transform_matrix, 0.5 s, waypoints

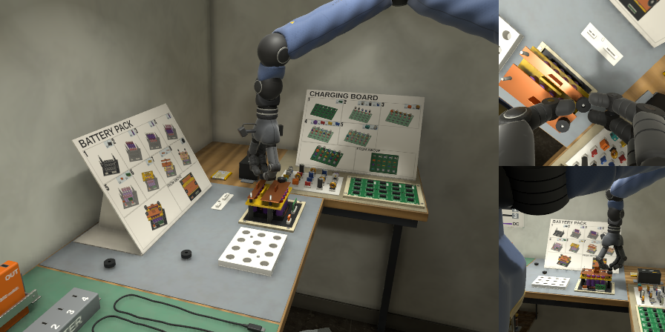R 726 -416 885, 1 3 -100, 61 -79 -2, 19, tips 0 -22 158, 15 20 160, -15 21 160. Base. Camera 459 615 1320, 27 -90 -35, -96 -30 1
matrix: 0.789 0.614 0.011 0.726 0.613 -0.789 0.035 -0.416 0.030 -0.021 -0.999 0.885; gripper: 0.019; thumb: 0.000 -0.022 0.158; index: 0.015 0.020 0.160; middle: -0.015 0.021 0.160
base: 0.000 0.000 0.000

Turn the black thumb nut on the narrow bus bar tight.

matrix: 0.912 0.410 0.009 0.727 0.410 -0.911 0.039 -0.417 0.024 -0.032 -0.999 0.886; gripper: 0.009; thumb: 0.000 -0.017 0.158; index: 0.015 0.016 0.160; middle: -0.015 0.014 0.160
base: 0.000 0.000 -0.001
